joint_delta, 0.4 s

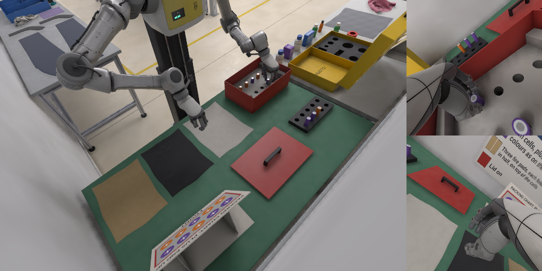R joints 46 73 -92 132 6 -62 100, 491 -272 1003, 0 0 -100, 100 1 0, 30, tips 15 27 134, 26 73 135, 6 74 135, -11 43 71. L joints -12 26 -23 120 0 -66 32, 446 289 891, 0 0 -100, -100 -1 0, 12, tips 16 -37 134, 26 -66 135, 6 -64 135, -11 -47 60. Torso joints 918. Base. Camera 1033 -598 1727, -52 33 -79, 65 76 -11

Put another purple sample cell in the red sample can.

R500500500500500500500501t499500500m500500500r500500500 L500500500500500500500505t500503500i500496500m500496500r500500500 B500500500
